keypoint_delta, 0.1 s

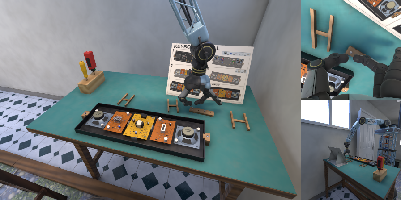R 199 481 595, 0 100 -1, 99 0 15, 11, tips 0 -18 158, 30 124 157, 0 16 160, -30 124 157. Base. Camera 523, -2 60 80, 100 4 0

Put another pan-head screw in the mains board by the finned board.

R500510499498501501507500502t500500500i500499500m500500500r500500500 B500500500
